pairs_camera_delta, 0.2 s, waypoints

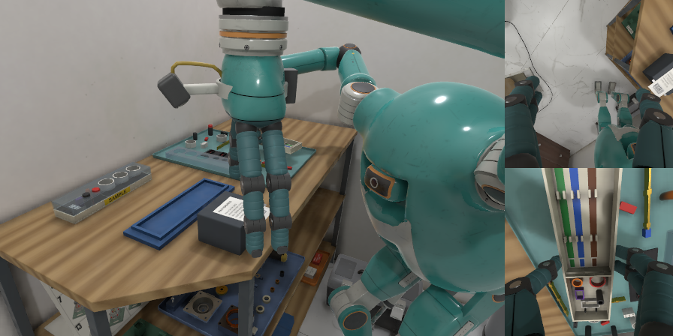R 43 -117 1172, -3 90 43, -62 32 -72, 66, tips 0 -44 145, 12 40 146, -12 40 146. L -4 31 345, -3 91 42, -23 -42 88, 126, tips 0 75 145, 12 -74 147, -12 -74 147. Base. Camera 462, 3 -91 -42

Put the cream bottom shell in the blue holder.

R: position x=-23 y=+0 z=-47 rotation rx=-0.2 ry=-9.2 rz=-4.6 grip=-14 thumb thumb_x=+0 thumb_y=+23 thumb_z=-5 index index_x=+0 index_y=-19 index_z=-3 middle middle_x=+0 middle_y=-19 middle_z=-3 | L: position x=+0 y=+0 z=+0 | base forward=+0 left=+0 turn_left=+0.0
